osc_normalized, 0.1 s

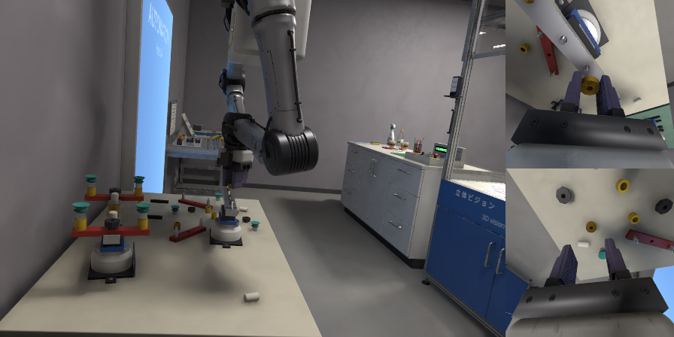R 6 -292 144, 0 2 -100, 100 -10 0, 44. L 47 -28 189, 0 1 -100, -71 71 0, 25. Base. Camera 134 1086 439, -13 -98 -18, -99 11 10

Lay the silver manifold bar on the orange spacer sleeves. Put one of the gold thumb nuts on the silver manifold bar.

[-0.005, -0.022, -0.146, -0.008, 0.004, -0.017, 0.07, 0.001, -0.003, 0.000, 0.000, 0.000, 0.000, 0.97, 0.000, 0.000, 0.000]
